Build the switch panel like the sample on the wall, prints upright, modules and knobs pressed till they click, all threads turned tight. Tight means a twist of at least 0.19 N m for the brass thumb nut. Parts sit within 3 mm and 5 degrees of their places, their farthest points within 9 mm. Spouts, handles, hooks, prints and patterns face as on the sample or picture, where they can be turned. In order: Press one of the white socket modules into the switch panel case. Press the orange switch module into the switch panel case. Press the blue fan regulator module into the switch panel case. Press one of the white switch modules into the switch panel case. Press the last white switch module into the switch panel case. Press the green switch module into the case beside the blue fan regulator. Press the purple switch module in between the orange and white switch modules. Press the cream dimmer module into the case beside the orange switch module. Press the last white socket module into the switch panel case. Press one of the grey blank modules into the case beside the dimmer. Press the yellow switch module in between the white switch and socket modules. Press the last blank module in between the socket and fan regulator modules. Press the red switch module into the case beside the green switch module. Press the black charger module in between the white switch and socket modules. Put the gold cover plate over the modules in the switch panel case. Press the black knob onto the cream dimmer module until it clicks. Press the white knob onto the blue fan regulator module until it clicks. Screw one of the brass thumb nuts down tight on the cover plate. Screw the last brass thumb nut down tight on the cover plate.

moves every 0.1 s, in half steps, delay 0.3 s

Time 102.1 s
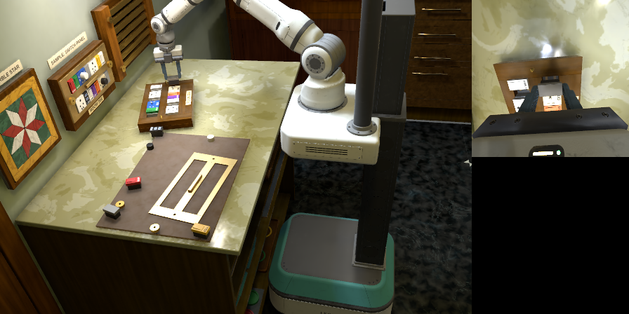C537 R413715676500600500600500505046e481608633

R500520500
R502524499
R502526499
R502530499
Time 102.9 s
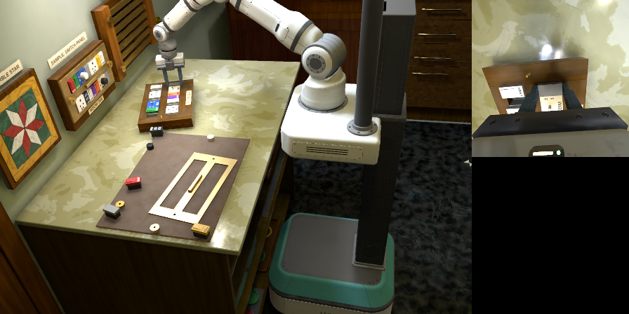C537 R413723676499600500600501505046e479613634

hold
hold
R502520499
R502504499499500498512
R502500499
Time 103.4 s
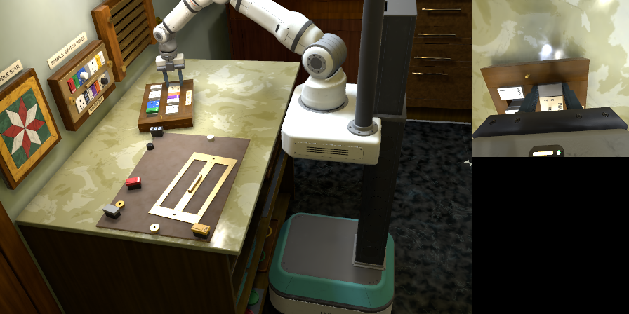C537 R413724676499600500600501505046e478614635

R502498499
hold
R500496500
R500490496
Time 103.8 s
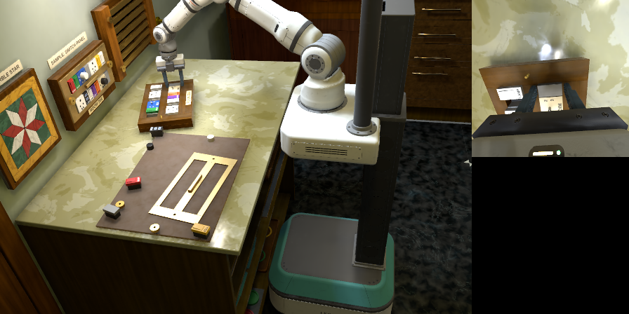C537 R413724676500600500600500505057e479613635

R504478486
R509468463500502500500
R513466438500504500500
R517476403500506500500
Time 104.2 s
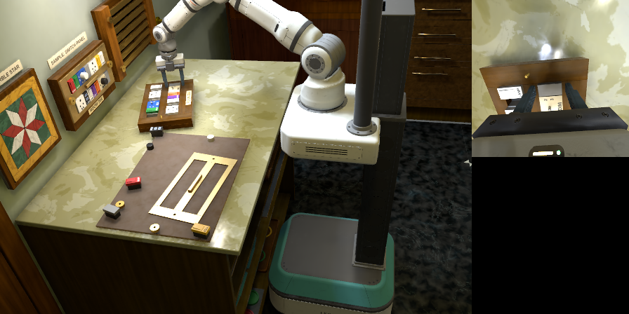C537 R413723676500600500600500505058e479613634

R522490377500508500504
R528498362500508500500
R528500358500510500500
R527500356499510498500
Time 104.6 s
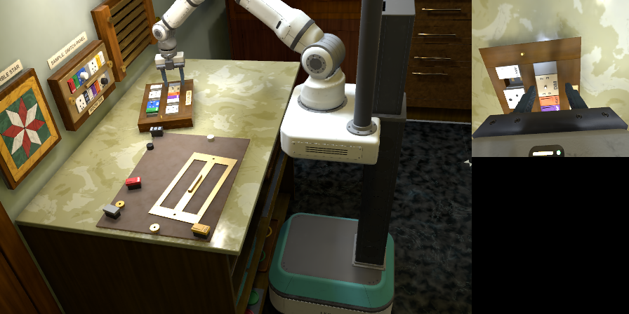C537 R416718664500600500600500503058e482603627

R527500356497508499500
R527500356498508501500
R529498357500510500500
R528498355499510498500
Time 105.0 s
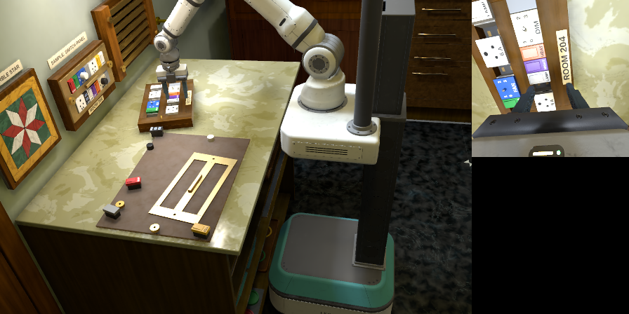C537 R422717635500600501600500496062e484592612

R527500356497508499500
R527500356498508501500
R527500356498510501500
R527500356500510500500
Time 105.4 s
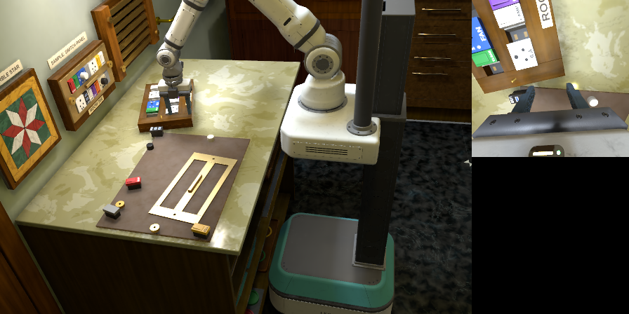C537 R428717605500600501599500489062e486586596

R527500356499510498500
R527500356497508499500
R527500356497508499500
R527500356497508499500
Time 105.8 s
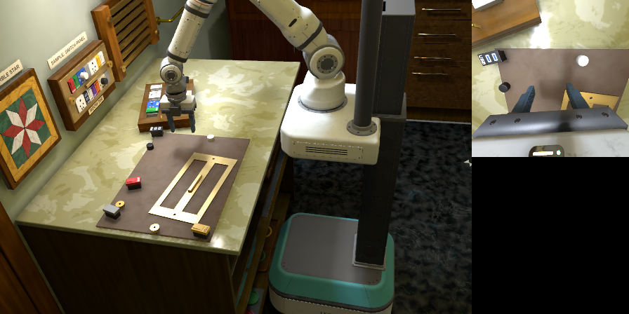C537 R433717579500600501599500483062e489583580

R526500354498510501500
R524500355498510501500
R524500355499510498500
R524500355499508498500
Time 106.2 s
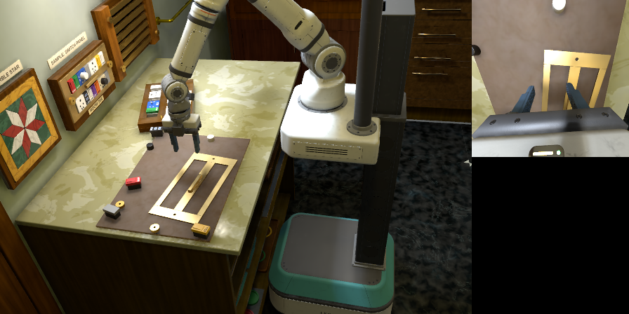C537 R440717545500600500597500476062e492583564

R526500354498508501500
R527500354498510501500
R527500356497510499500
R522502364499508498500
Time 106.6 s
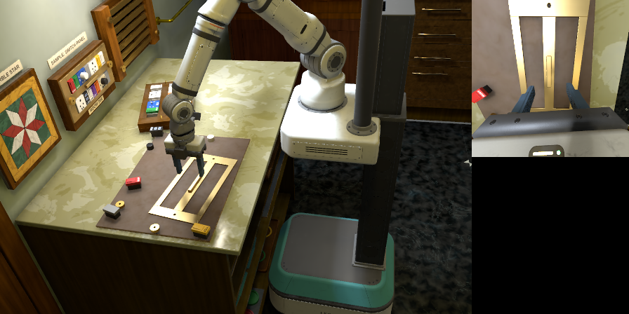C537 R445717519500600501595500470062e495587549

R520506376500508500500
R517514403498506501500
R513518433497504499500
R505516465
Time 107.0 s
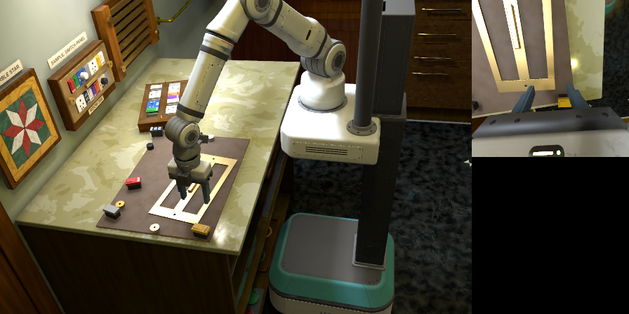C537 R451717486500600501593500463062e499593533

R501510486
hold
hold
hold
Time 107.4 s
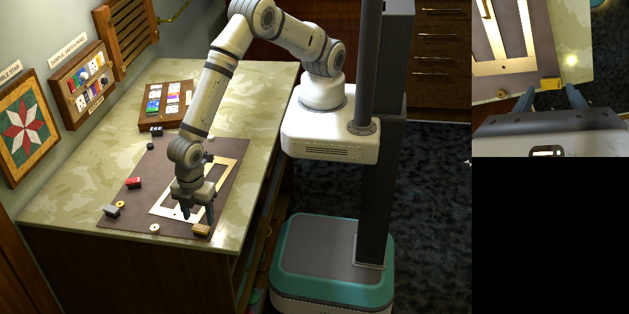C537 R454720471501600500592500460062e500600525

R500504500501500502500
R500512500
R500524500
R498532501498500501500
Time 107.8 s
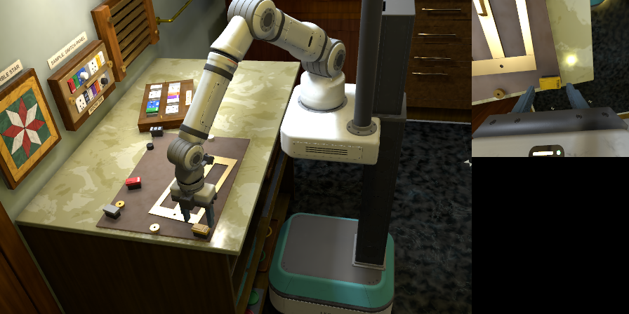C537 R454721471501600500592499460062e499601525

R498528501
R501518502500500500460
R502508499500500500460
R500502500500500500460
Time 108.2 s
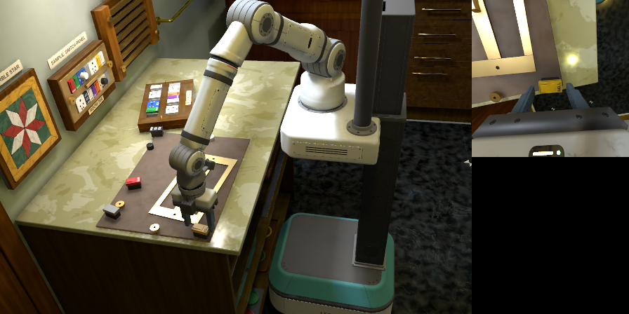C537 R454726471500600500592500460062e498603523

R500500500500500500460
R500498500500500500490
R500500500500500500490
R500498500500500500490
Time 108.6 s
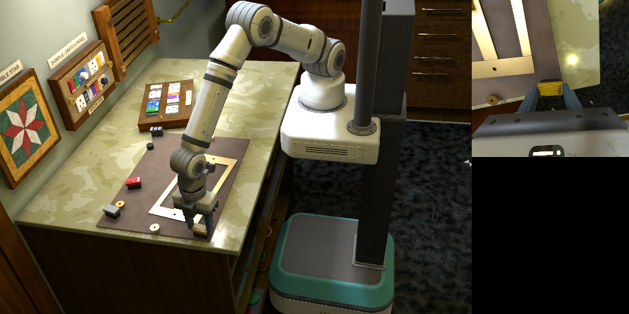C537 R454728471500600500592500460047e498604523

R499490503
R499474507
R494450526500498500500
R486430549
R476428580500496500500
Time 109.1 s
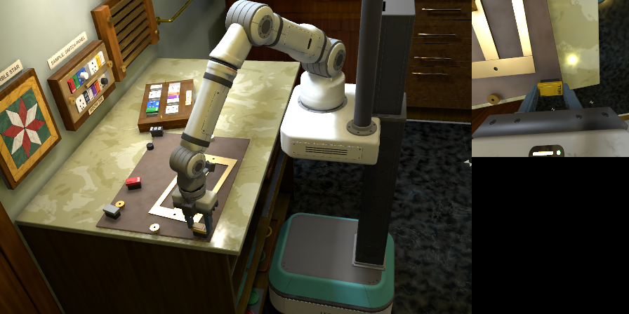C537 R454727471500600500592500460046e498604523

R469438607500492500500
R462462627502490499500
R460484637502492499500
R460498640503492501500
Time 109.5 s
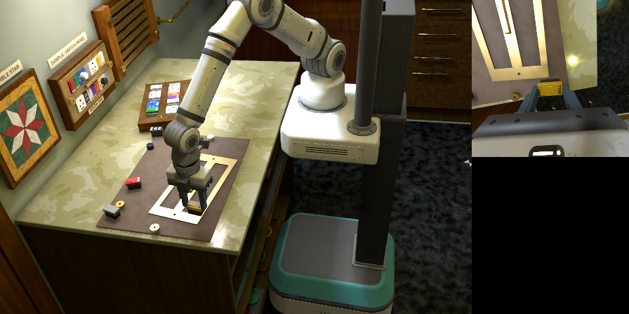C537 R451715480500600500592500462046e500594531

R461500642501490502500
R459498643500490500500
R459500643502490499500
R458500641503490501500
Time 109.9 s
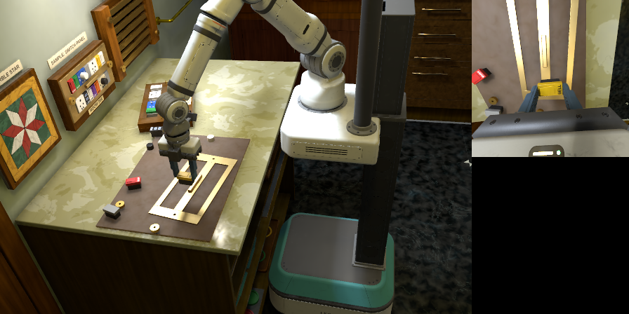C537 R443710508500600500595500468046e497586547

R460500640503492501500
R460498640500492500500
R458500641500490500500
R458500641503490501500
